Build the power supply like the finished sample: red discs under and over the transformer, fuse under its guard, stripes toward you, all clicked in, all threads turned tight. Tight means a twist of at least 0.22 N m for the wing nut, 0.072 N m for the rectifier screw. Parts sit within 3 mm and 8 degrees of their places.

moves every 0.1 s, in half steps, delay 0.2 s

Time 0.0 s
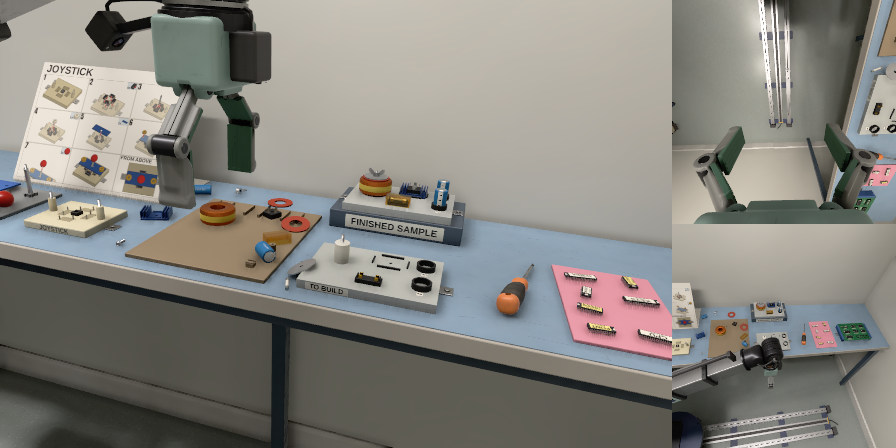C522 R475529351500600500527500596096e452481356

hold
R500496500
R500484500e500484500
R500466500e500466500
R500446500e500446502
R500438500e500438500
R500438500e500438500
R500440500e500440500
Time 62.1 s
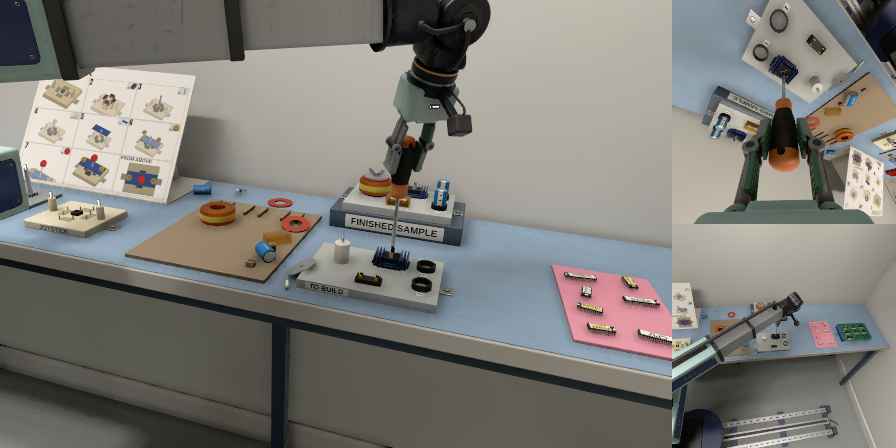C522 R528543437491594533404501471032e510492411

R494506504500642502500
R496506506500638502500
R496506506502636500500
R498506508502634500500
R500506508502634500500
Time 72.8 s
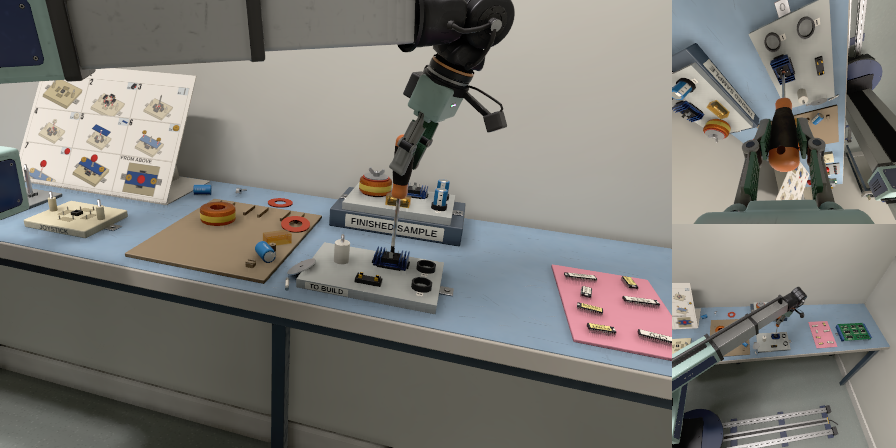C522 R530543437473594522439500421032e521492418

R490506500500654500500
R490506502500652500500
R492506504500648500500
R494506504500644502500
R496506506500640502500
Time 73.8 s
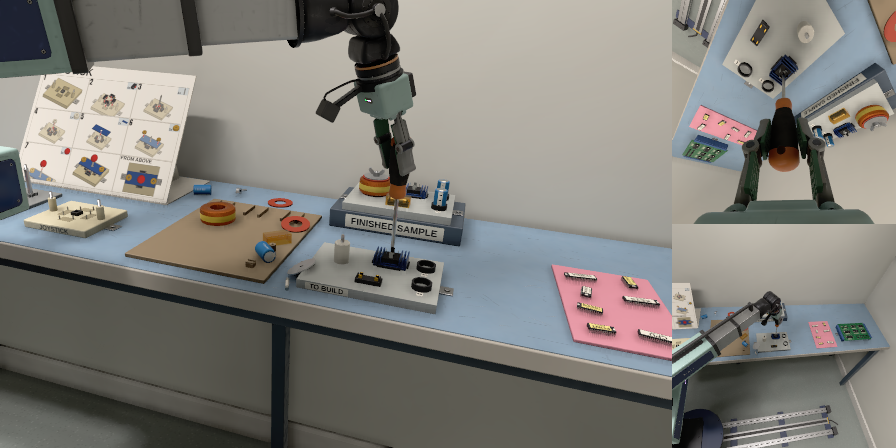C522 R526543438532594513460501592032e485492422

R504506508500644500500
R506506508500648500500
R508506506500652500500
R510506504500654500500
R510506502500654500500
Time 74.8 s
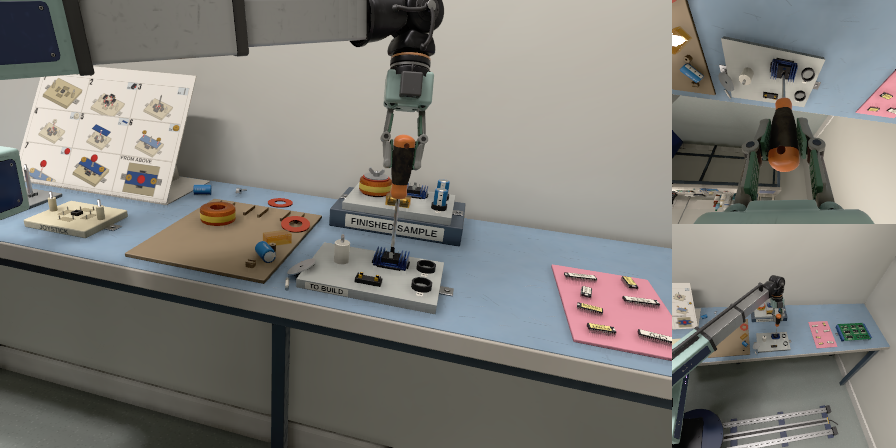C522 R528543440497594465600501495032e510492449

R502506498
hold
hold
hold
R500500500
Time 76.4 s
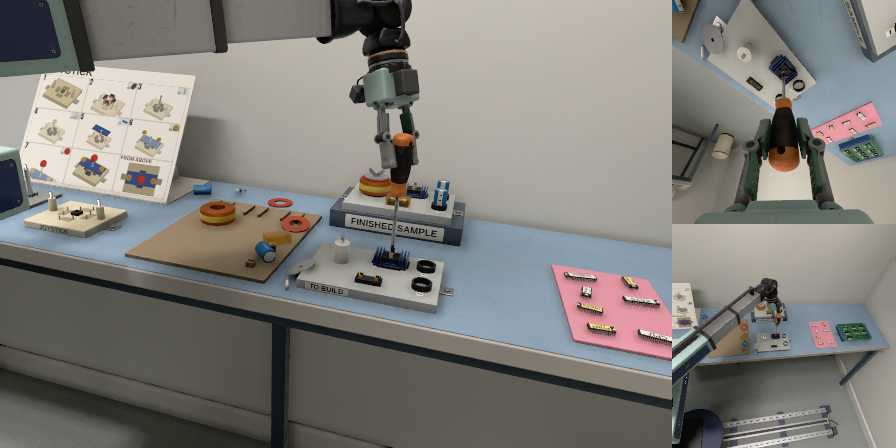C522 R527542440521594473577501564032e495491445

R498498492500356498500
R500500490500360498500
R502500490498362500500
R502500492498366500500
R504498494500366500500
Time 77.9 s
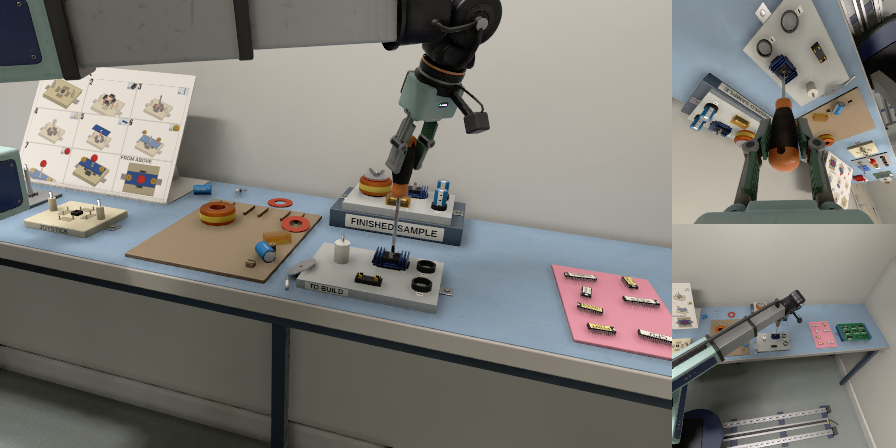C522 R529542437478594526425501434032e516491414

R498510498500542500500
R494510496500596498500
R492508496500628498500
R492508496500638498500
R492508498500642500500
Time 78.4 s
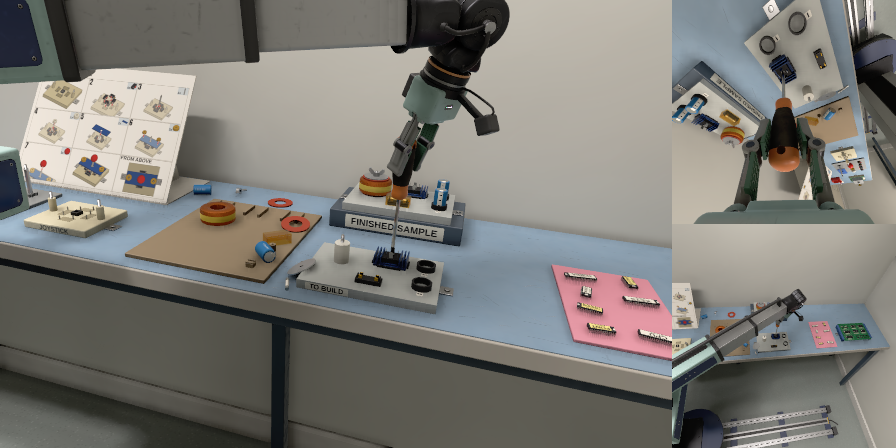C522 R529543437479594527422501437032e519492416

R494508500500642500500
R492508502500642500500
R494508504500642500500
R494508506500640500500
R496508506500628500500
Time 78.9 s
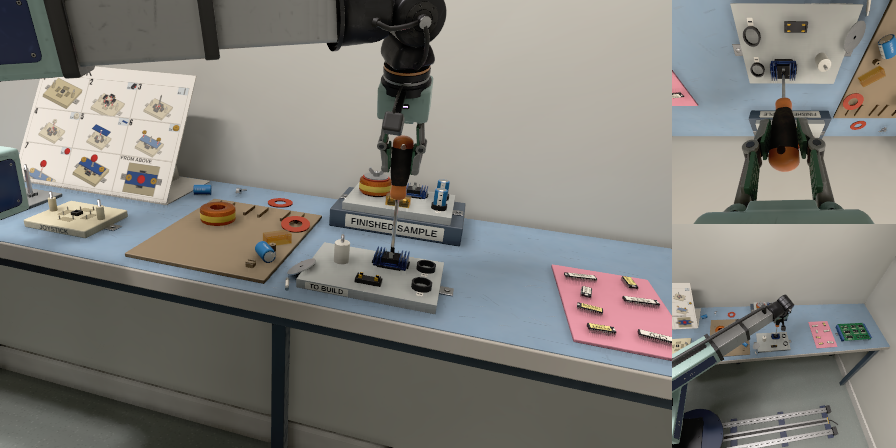C522 R527543437512594532406501533032e499492411

R498506504500588500500
R500506500502546500500
hold
hold
R502506500
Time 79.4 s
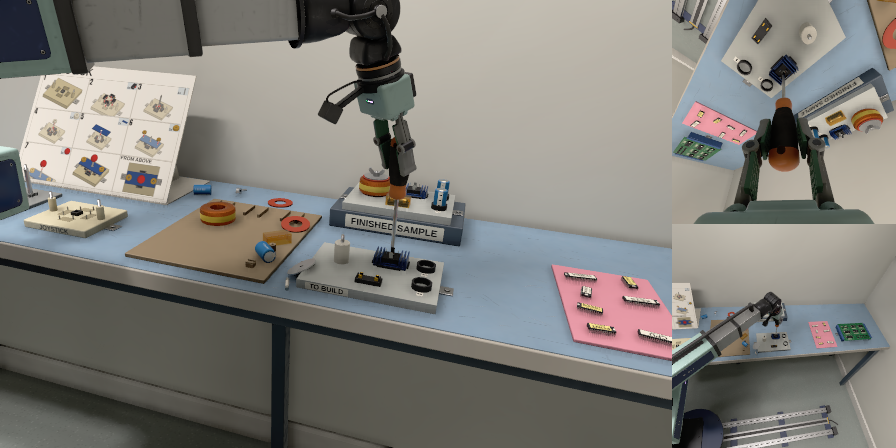C522 R526543438530594518447501585032e486492419

R502500500500506500500
R504478500506512502500
R506458498514522502500
R516454494530544505500
R522474487544562507500
R540510483554574511500
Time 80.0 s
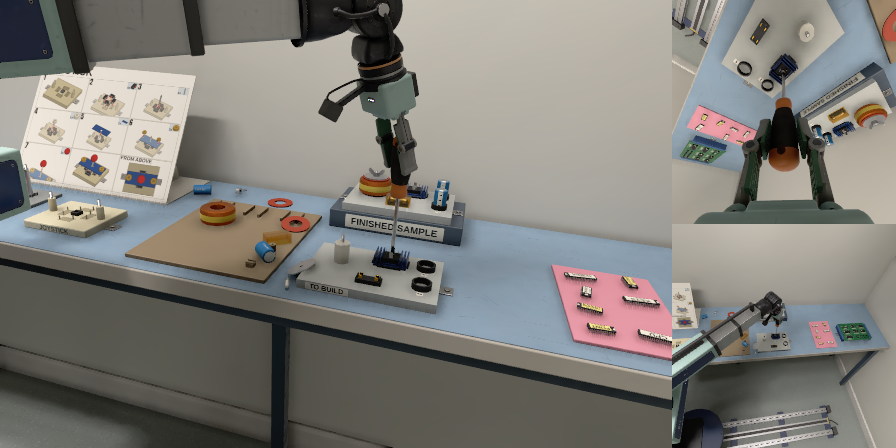C522 R527541438530594518453498588032e486491419

R551530477558576515500
R555542473560576519500
R561550471557574521500
R563556470559570525500
R565560470559568527500
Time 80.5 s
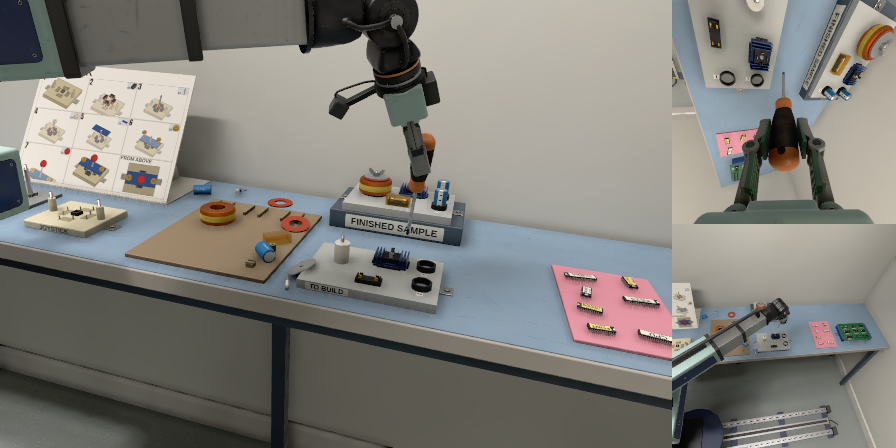C522 R534540434535587533496466594032e491494407

R567564466559566529500
R567566466559564533500
R567566468561560536500
R567566468563558538500
R565568468563556540500
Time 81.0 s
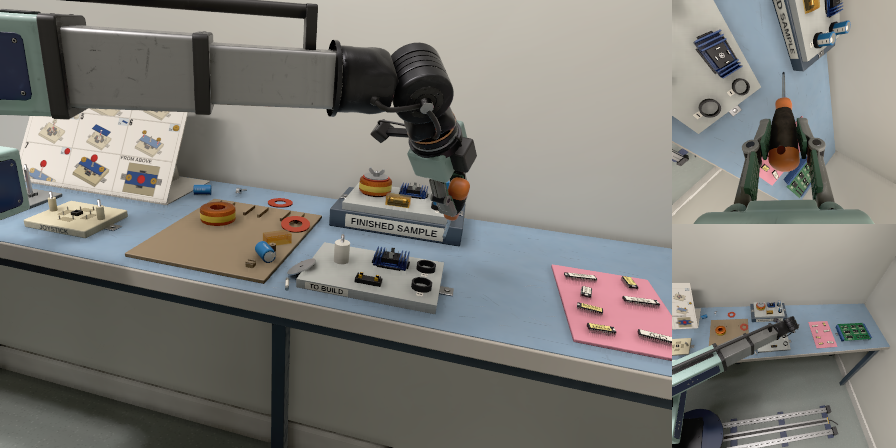C522 R549555427541575552552434554032e501511394

R563568468563554542500
R561568467563550546500
R559566471565548548500
R555566473565544550500
R547564477565542550500
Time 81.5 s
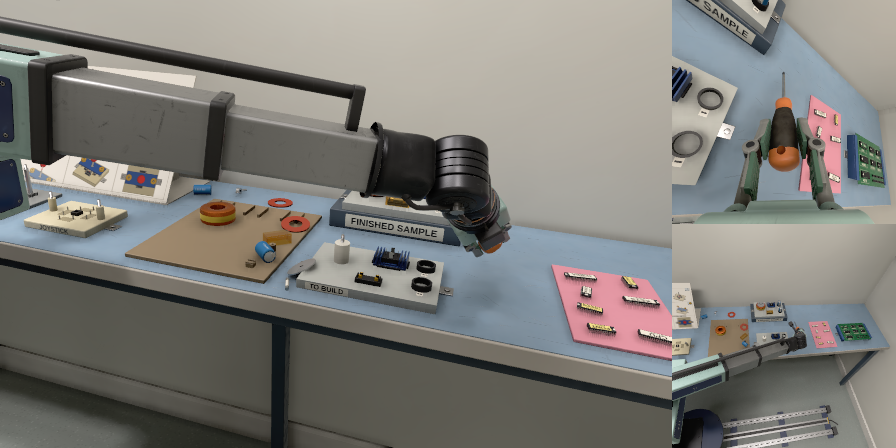C522 R563569420546560566582443495032e512531381

R536562481563538550500
R526556487557532547500
R514546492539520533500
R506532496
R500516500
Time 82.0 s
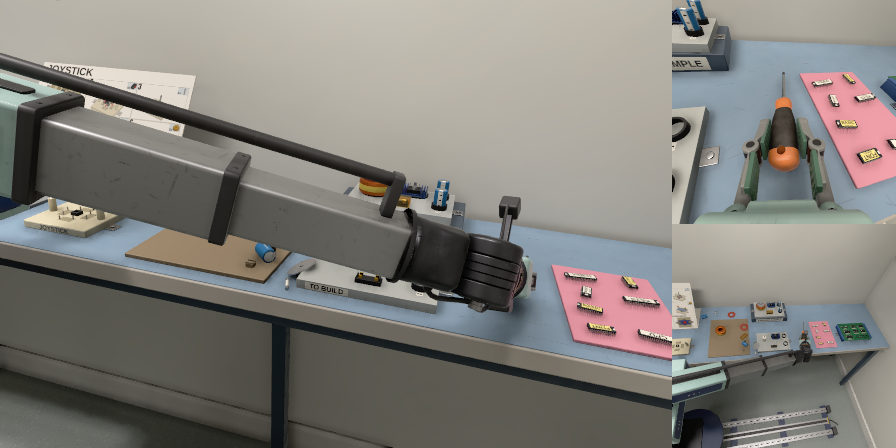C522 R572583416548543576587489451032e521552372

hold
hold
hold
R500500500500500500513
hold
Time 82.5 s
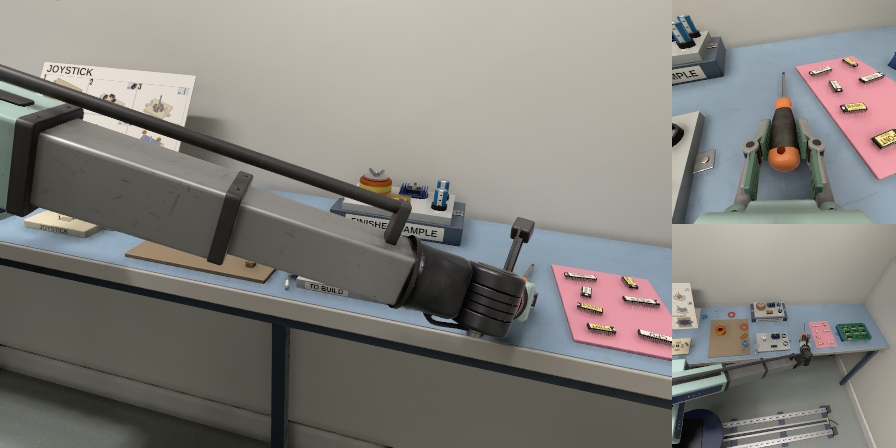C522 R573587415549540578585500447032e522557371

hold
hold
hold
hold
R500500500500500500460
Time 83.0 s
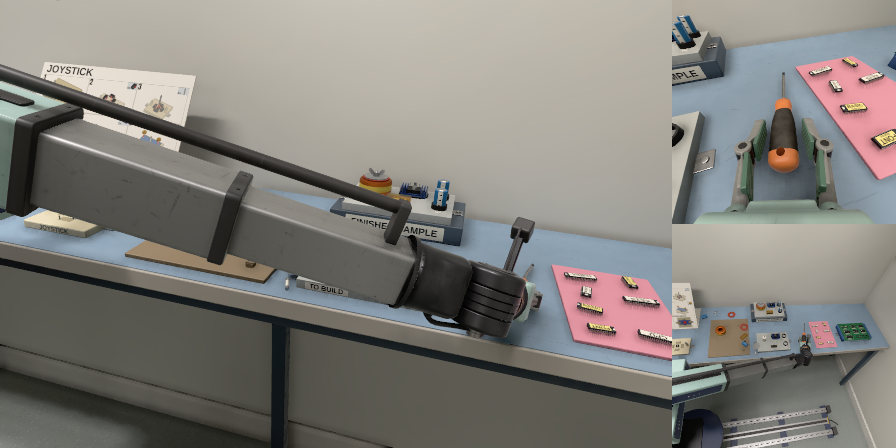C522 R573587415549540578585500447046e522557371

R500500500500500500460
R500500500500500500460
R500500500500500500460
R500500500500500500490
R500500500500500500490
R500500500500500500490
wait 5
R500470500498500498500
R498436502492498496500
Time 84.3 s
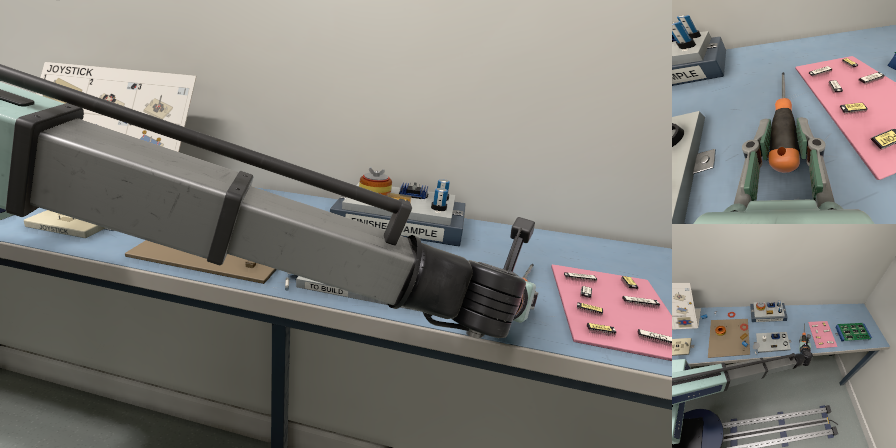C522 R573587415549540578585500447032e522557371

R490402506474494491500
R476388511454490487500
R459390521438484482500
R445396529430480482500
R433408536426474482500
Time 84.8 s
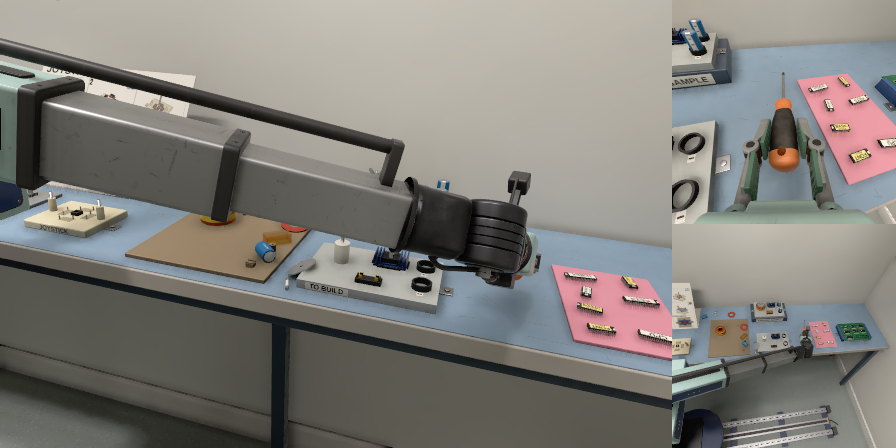C522 R571571416548551572587487452032e520541374

R425416540424472486500
R419424544424468488500
R415430546426466492500
R413434546426462496500
R413438546426460500500
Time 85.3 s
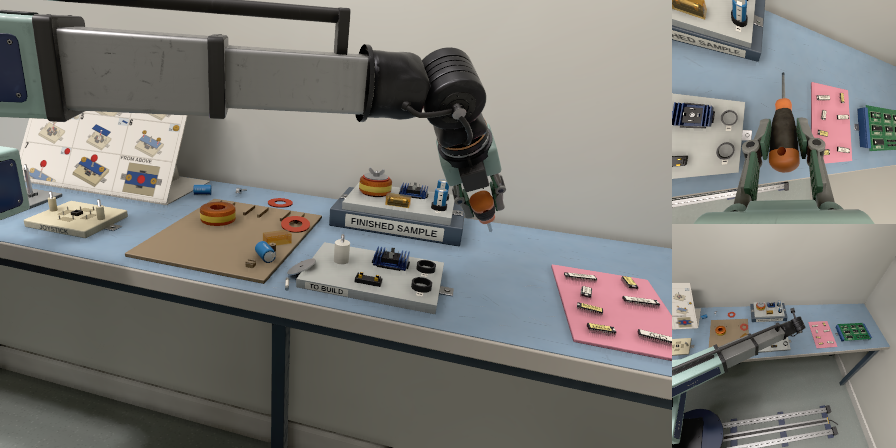C522 R556552425543579545590459486032e508510393

R413442546426458502500
R415448546426456506500
R419458544426454512500
R427472538428454516500
R441500531431456520500
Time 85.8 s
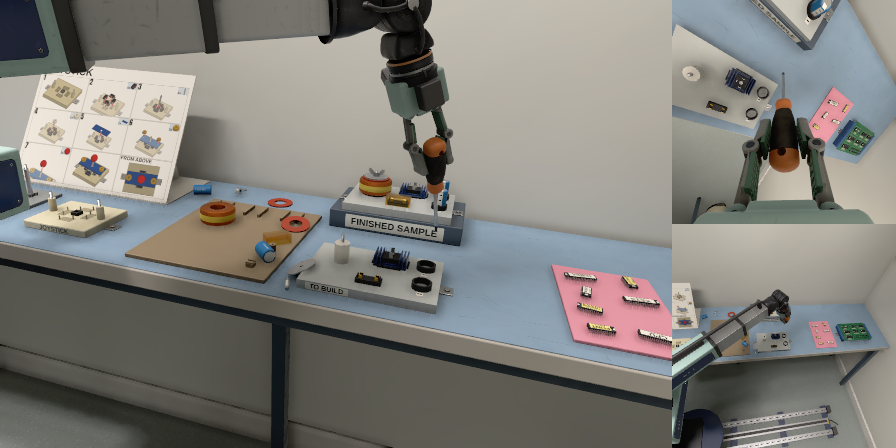C522 R537539435534594508587465536032e496490419

R457524521439460523500
R476528511458474517500
hold
hold
R500500500
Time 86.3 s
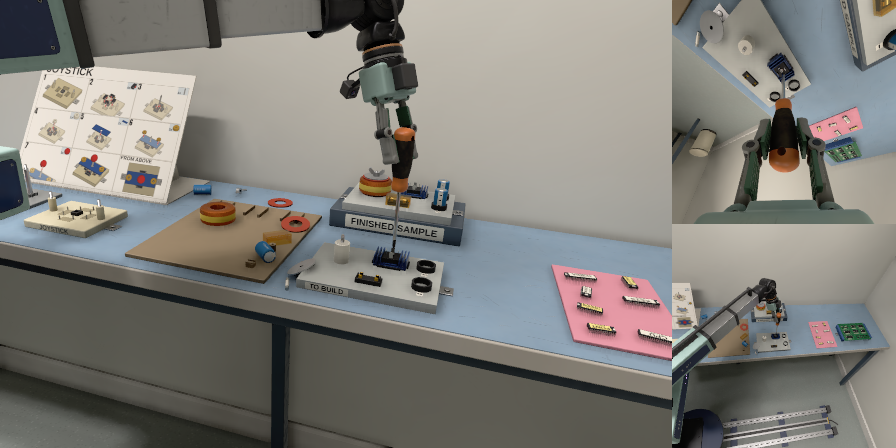C522 R527541440524594474574500567032e491489442

hold
hold
hold
R500504500
R500508500500498500500
R500514500
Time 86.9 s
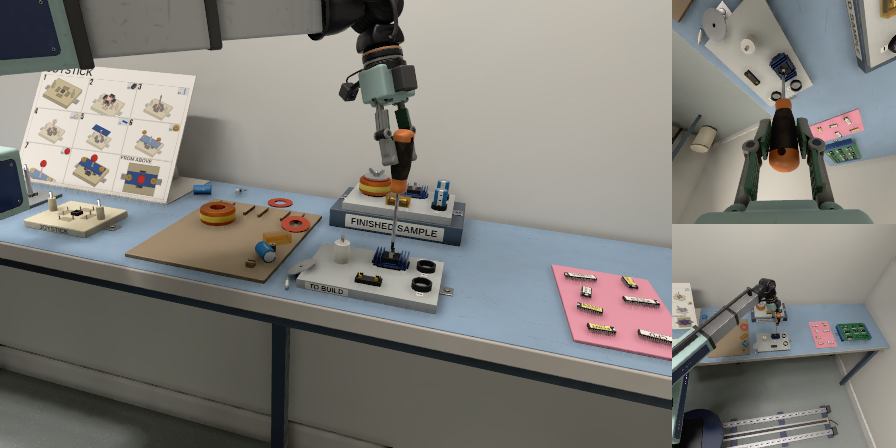C522 R527541440523594473574501567032e492490444

R500516502500502500500
R502512502500514500500
R502506502500524500500
R502504500500522500500
hold
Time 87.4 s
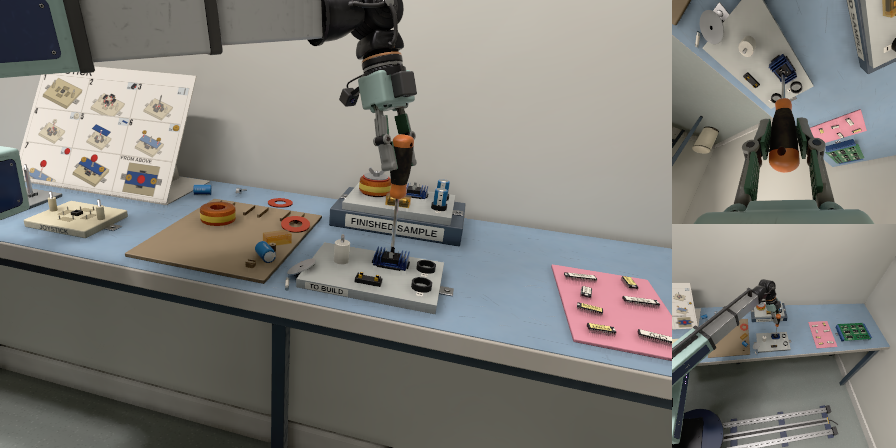C522 R527543440523593472576501564032e492492444

hold
hold
R504504502500550500500
R508504502500590500500
R508504504500588500500
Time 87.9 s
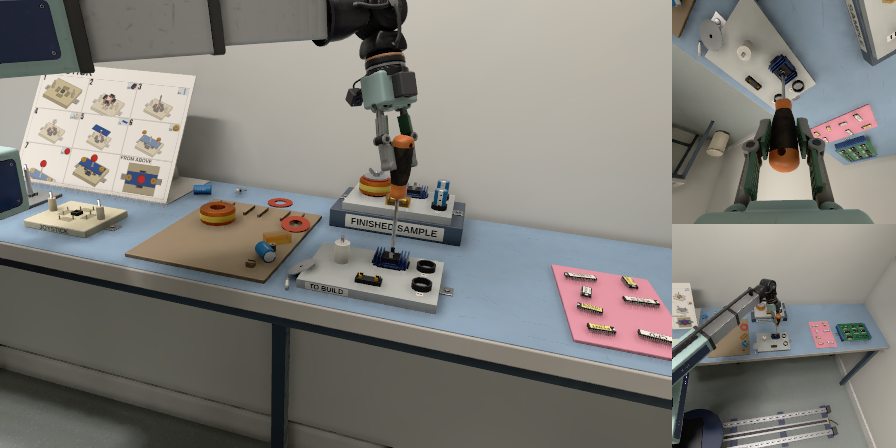C522 R527543440520593471582500558032e494492445

hold
hold
hold
hold
R504504498502552500500
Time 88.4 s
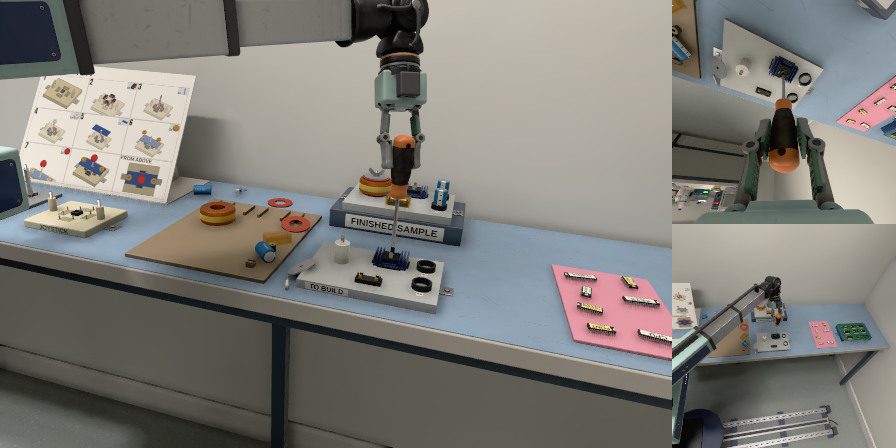C522 R528543441507593465598501520032e502492449

R508504498502592500500
R508504498500590500500
hold
hold
R500504500
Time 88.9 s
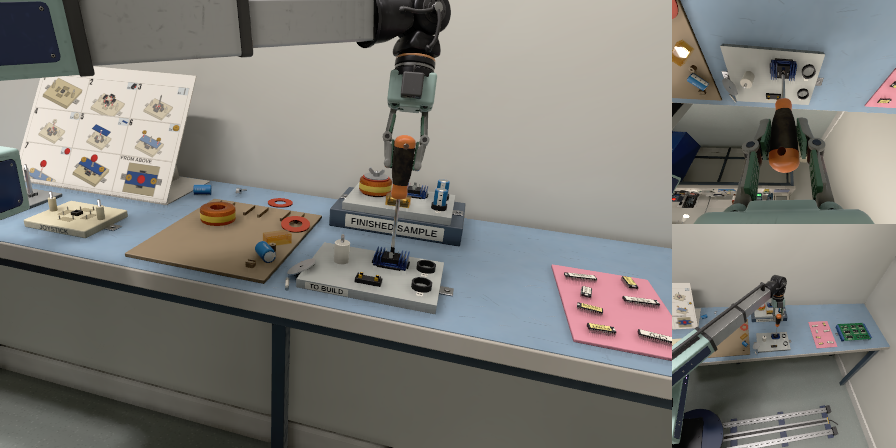C522 R529543440492593465598501480032e510492449

hold
R502500500500504500500
R502476498
R508456494504504498500
R530464481518508488500
R555484465535510477500
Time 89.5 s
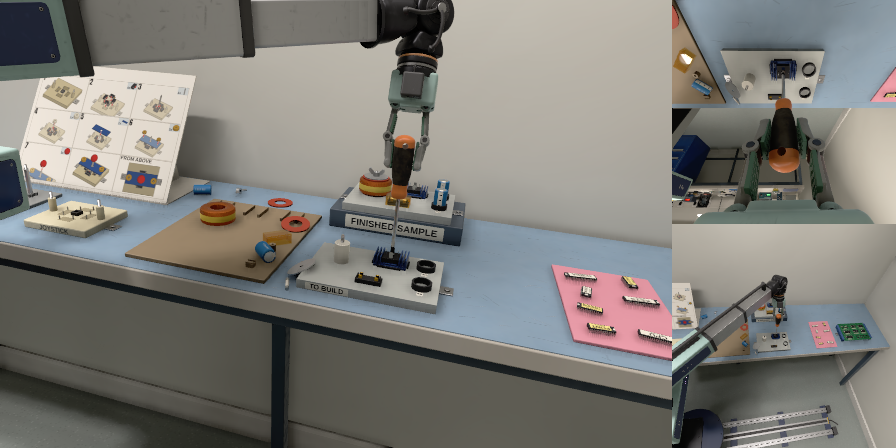C522 R529543441491593465597501477032e512492449

R571534458553512469500
R579566460563512466500
R571568462569512464500
R567566464571512462500
R569570464573512464500
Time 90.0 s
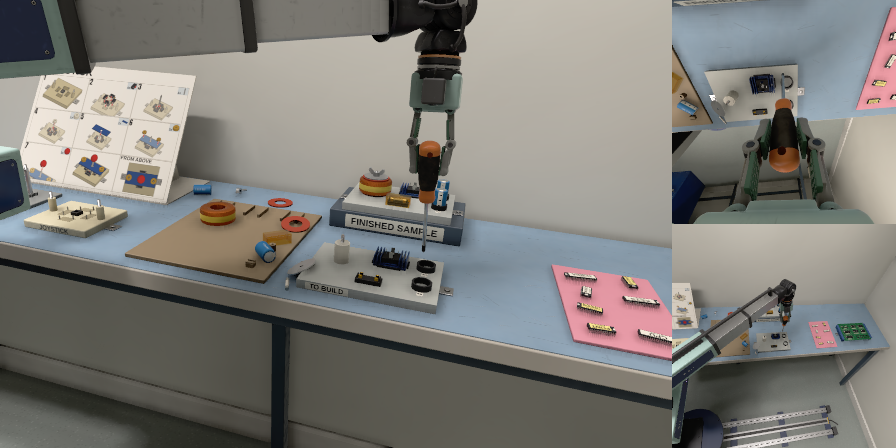C522 R538543435501599487595495470032e515490430

R567568464575512466500
R567568462575512468500
R567570462575510470500
R567572460575510470500
R567574458573508472500
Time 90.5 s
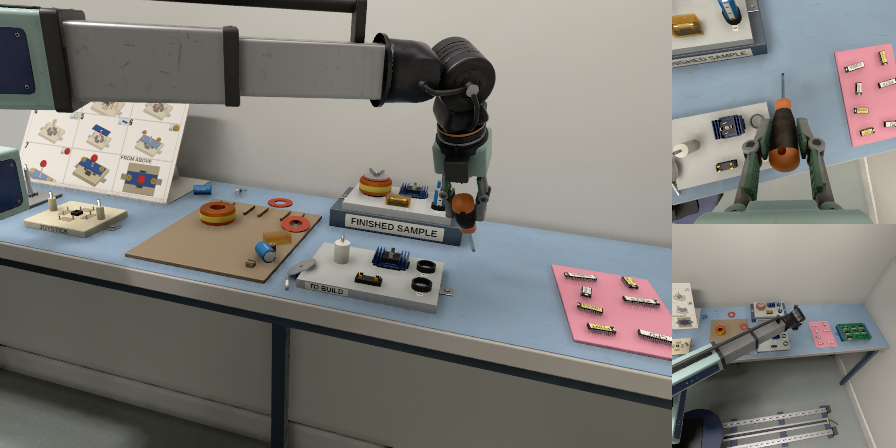C522 R554559427530586541589490456032e513509399

R565578458567508476500
R561580461557506479500
R549580467538504487500
R535574477
R518556486
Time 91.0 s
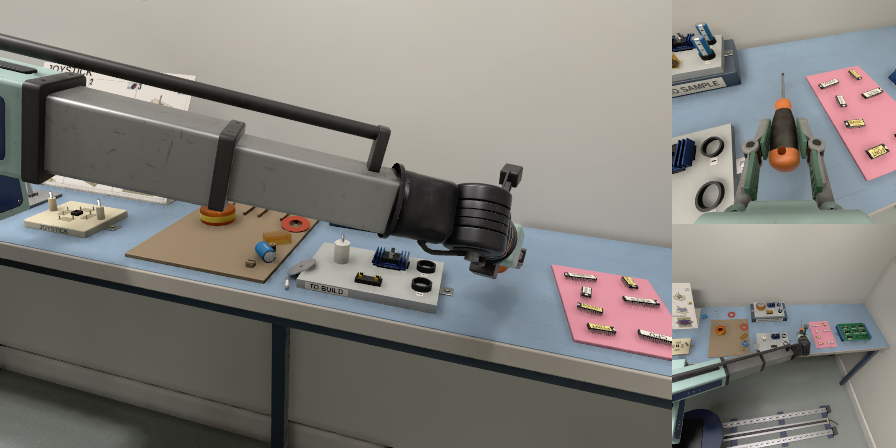C522 R568575418546548574585498448032e518542375

R508538494
R502518498
R500508500
hold
hold
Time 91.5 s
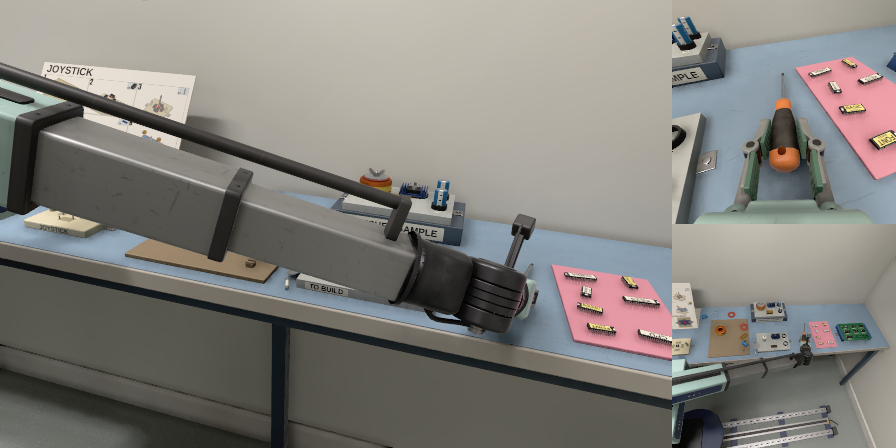C522 R573586415548541577585500447032e522556371

hold
R500500500500500500513
hold
hold
hold
hold
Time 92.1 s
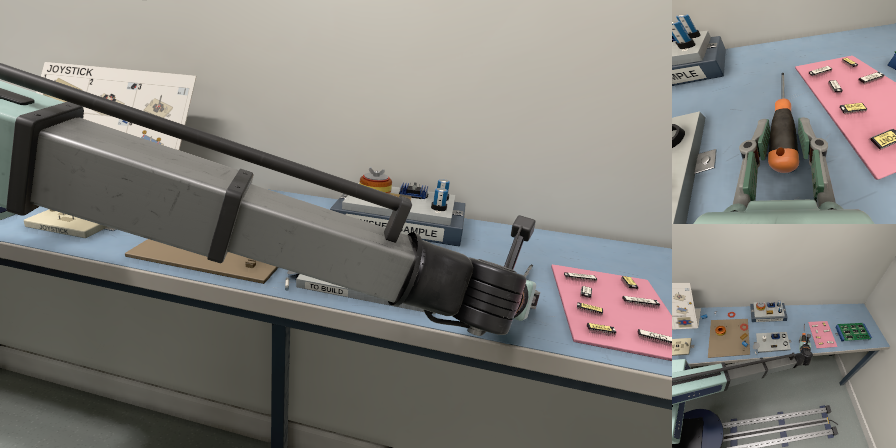C522 R573587415548541577585500447037e522556371

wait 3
R492472490
R482446484498500500500
R460426489486496502500
R438428506472490503500
R413446536462486505500
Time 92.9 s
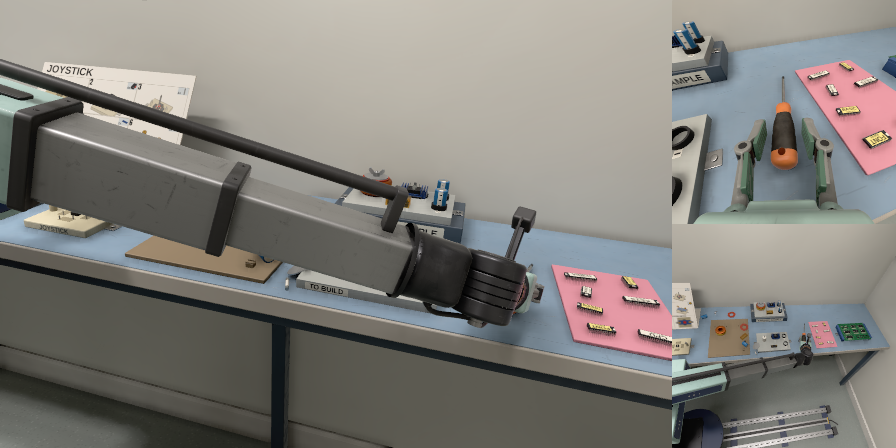C522 R571581413548541577585500447045e521553370

R399464558458484505500
R388480573460484505500
R386488581464484505521
R386490583466484505500
R388492583468484507500
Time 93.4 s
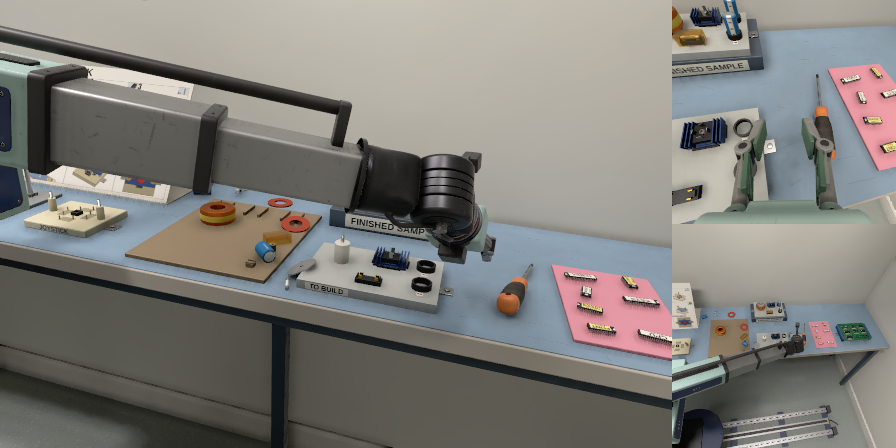C522 R554572421540561569589490456045e507533381

R388494583470484507500
R388494585472484507500
R386496585472484507500
R388496585472482507500
R388498585472482509500
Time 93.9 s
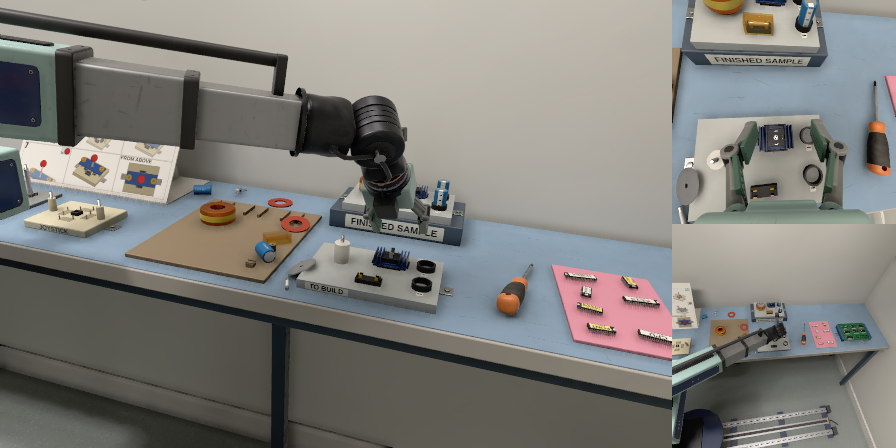C522 R528570441529579555595486471067e489523402

R388500585472480511500
R388502585472480511500
R388502585472478511500
R392506581472478513500
R400512576470476515500
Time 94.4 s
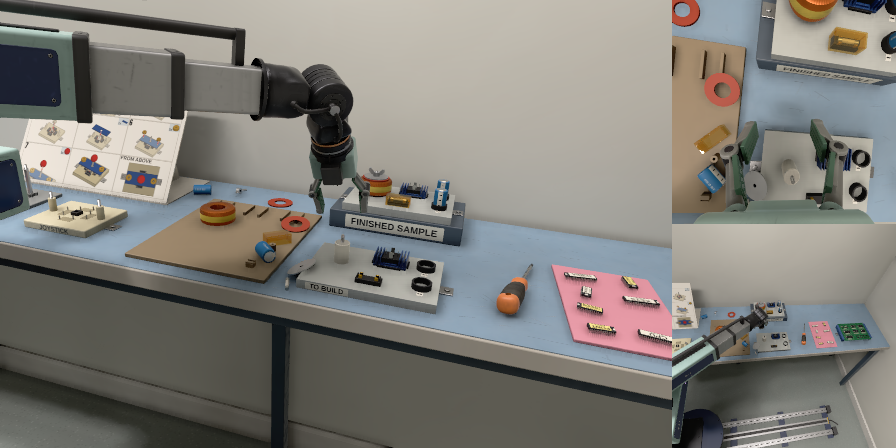C522 R504570460516590540598488488067e474517424

R418524564470476515500
R439530551474478515500
R463526531482484512500
hold
hold
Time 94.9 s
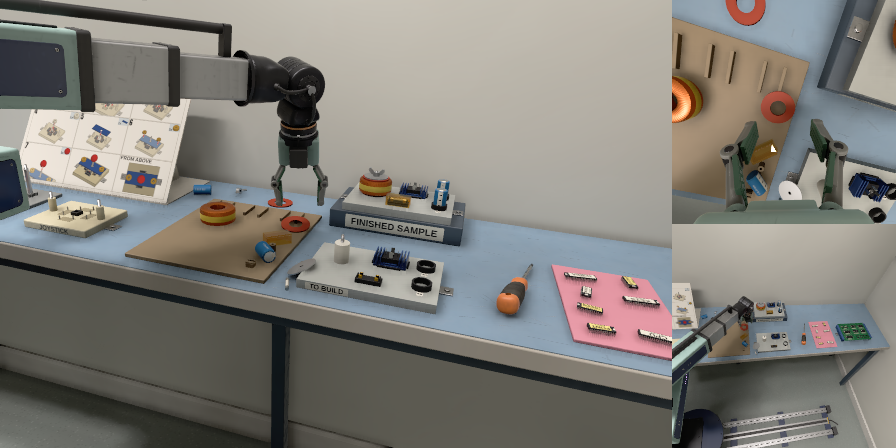C522 R485574474501598521600497506067e464516446

hold
R500520504
R500542508
R500558512500500502500
R502560512
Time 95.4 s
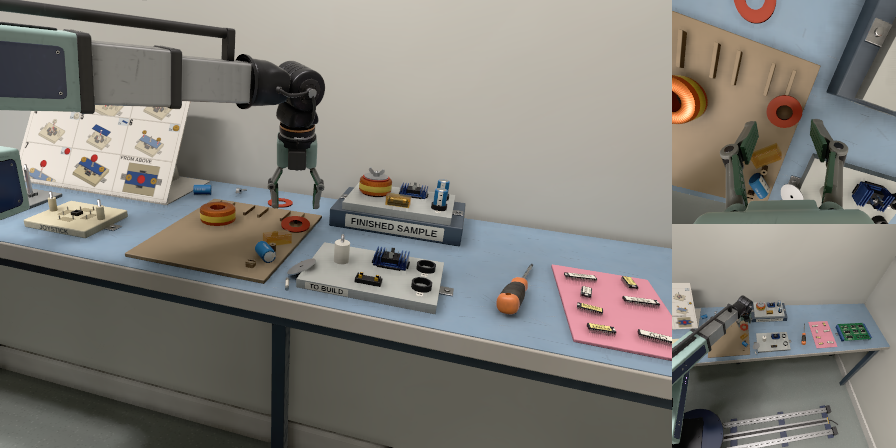C522 R484577475499598519600499508066e465518450

R500546508
R500528506
hold
hold
hold
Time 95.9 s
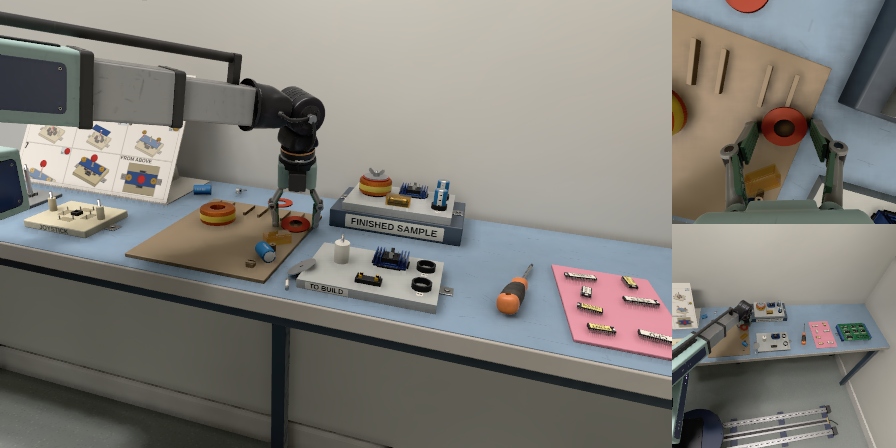C522 R484587477498598519600500508067e465527452

R500500500500500500486
hold
hold
hold
hold
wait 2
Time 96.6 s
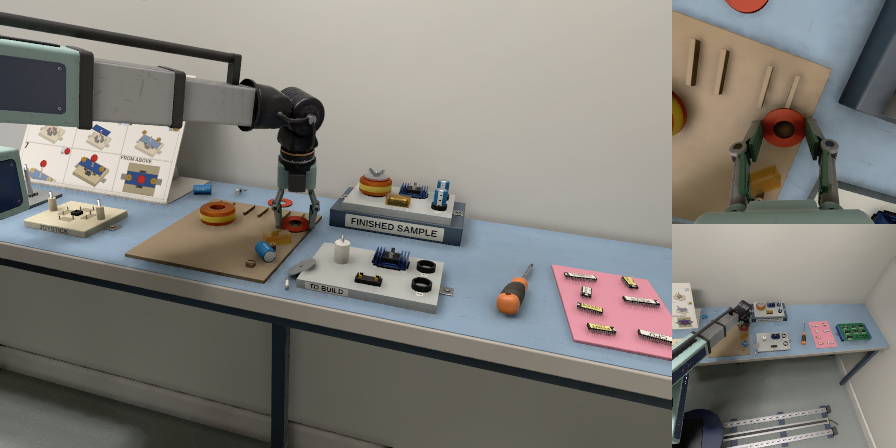C522 R484587477498598518600500508053e465527452

hold
R502470498500502500500
R504436494498506500500
R515406476496514502500
R527398453492522504500
R546416421488530504500
R561440397486536504500
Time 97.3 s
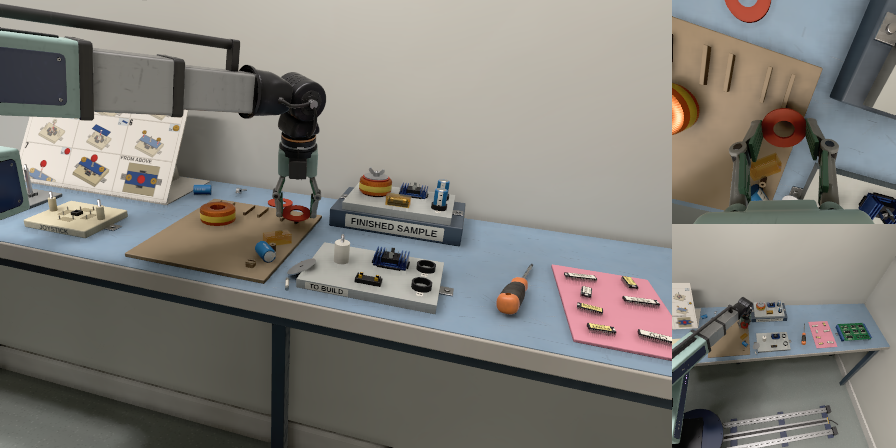C522 R485578476499598518600500505053e466520452

R571470382486538504500
R575490378486538504500
R571508382486538502500
R565524392486538502500
R548546417486532500500
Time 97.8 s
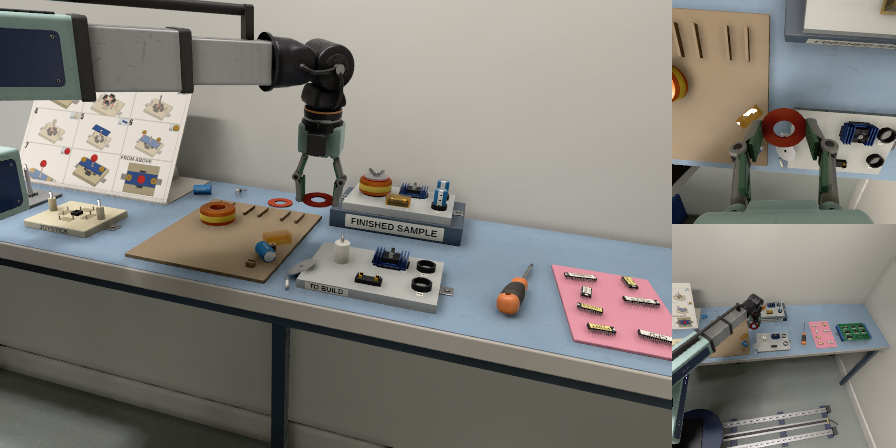C522 R497566455499600509598503480053e476509438

R531558445490526500500
R515548474
R506526488496508500500
hold
hold
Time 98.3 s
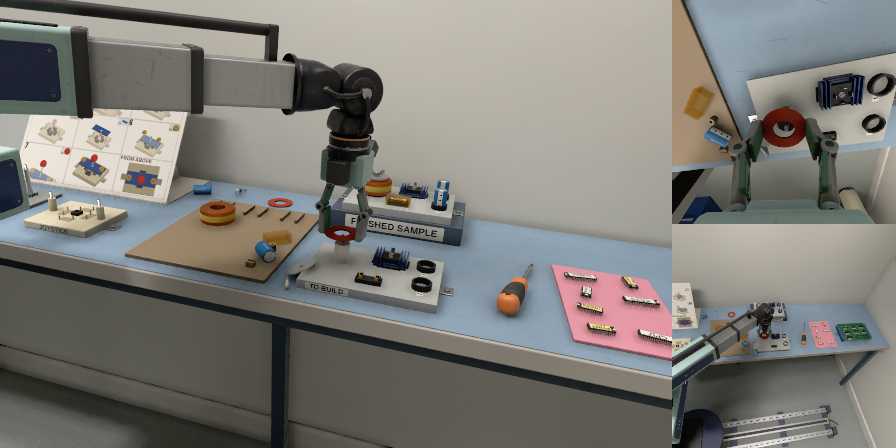C522 R507575439499600501591501459053e484516428

hold
R498504502500500498500
R498510502
R498518502
R500520500
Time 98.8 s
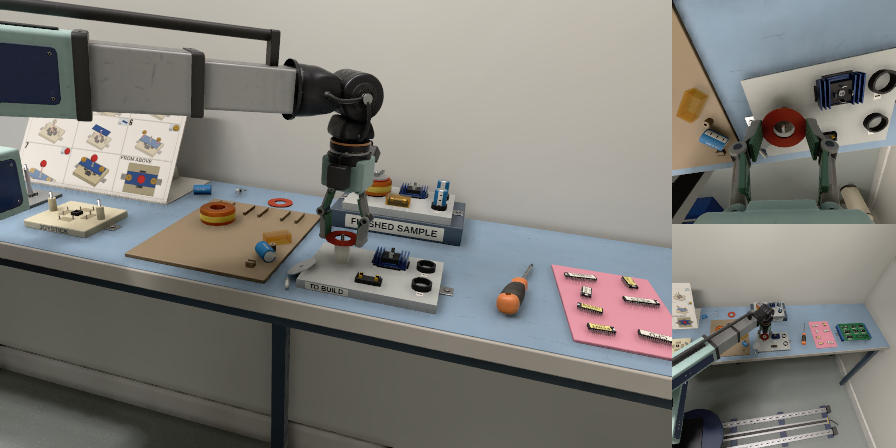C522 R507576438499600500591501458053e485517428

R500516500
hold
hold
hold
R500510500
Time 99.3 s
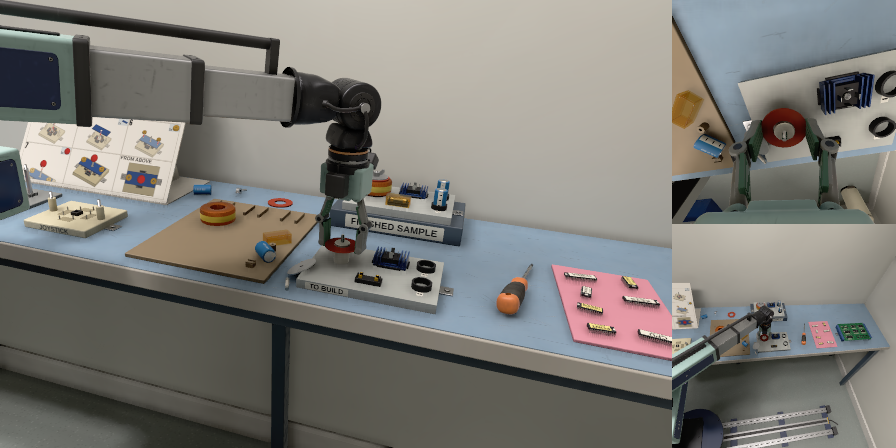C522 R507579439500600500591500458053e484520428

R500522500
R500530500
R500532500
R500524500
R500516500
hold
